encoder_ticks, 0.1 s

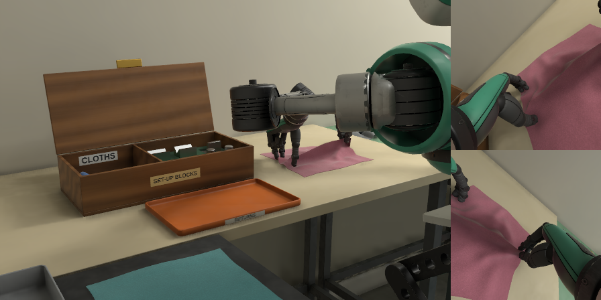R joints 77 47 -70 109 43 -79 62, 569 -138 48, 2 0 -100, 100 -3 2, 0, tips 15 37 124, 24 48 125, 6 48 125, -10 43 56, -22 42 51. L joints 92 38 -91 100 49 -65 65, 586 71 16, 2 -1 -100, -99 12 -2, 64, tips 15 -7 125, 24 -84 126, 6 -87 125, -10 -41 61, -21 -40 55. Torso joints 202. Base. Camera -514 946 434, 82 -50 -27, -52 -85 -1
2928,2578,1255,3292,2537,1147,2751,0,15,37,124,24,48,125,6,48,125,-10,43,56,-22,42,51,3097,2479,1007,3191,2603,1303,2791,64,15,-7,125,24,-84,126,6,-87,125,-10,-41,61,-21,-40,55,202,0,0,2048

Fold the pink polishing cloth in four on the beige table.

2929,2577,1255,3291,2538,1147,2750,0,20,72,107,18,31,116,4,34,115,-10,43,56,-21,41,51,3094,2480,1004,3192,2594,1307,2796,38,16,-30,122,23,-73,124,6,-76,123,-11,-41,61,-21,-40,56,202,0,0,2048
